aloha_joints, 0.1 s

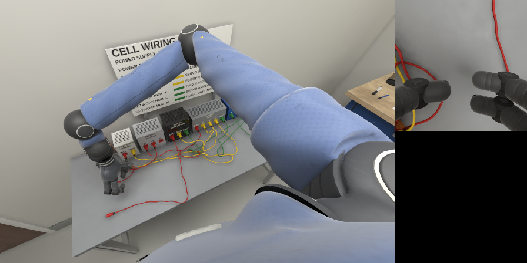R joints 86 8 -107 111 -71 -9 41, 533 145 98, -4 5 -100, -88 48 6, 22, tips 0 -23 159, 15 22 160, -15 22 160. Torso joints 840. Base. Head -26 52. Camera 126 -36 829, 56 -27 -79, -44 -90 0
[1.499, 0.133, -1.875, 1.937, -1.241, -0.150, 0.712, 0.15, 0.000, -0.023, 0.159, 0.015, 0.022, 0.160, -0.015, 0.022, 0.160, 0.840, 0.000, 0.000, 0.000, -0.451, 0.899]

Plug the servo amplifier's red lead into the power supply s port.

[1.554, 0.017, -1.932, 1.932, -1.198, -0.121, 0.567, 0.15, 0.000, -0.023, 0.159, 0.015, 0.021, 0.160, -0.015, 0.022, 0.160, 0.837, 0.000, 0.000, 0.000, -0.452, 0.899]
